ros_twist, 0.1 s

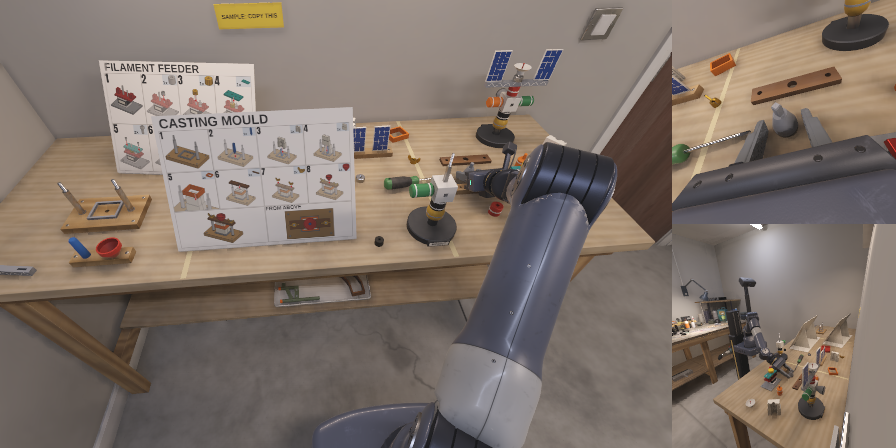R 736 -304 915, 87 7 -49, 7 -100 0, 50. Base. Head -5 47. Camera 20 146 1510, 68 -6 -73, -9 -100 0

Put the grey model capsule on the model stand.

twist: {linear: {x: 0.002, y: 0.006, z: -0.001}, angular: {x: 0.00, y: 0.00, z: 0.00}}
gripper: {position: 0.010}
cmd_vel: {linear: {x: 0.000, y: 0.000}, angular: {z: 0.00}}
head: {pan: 0.00, tilt: 0.00}
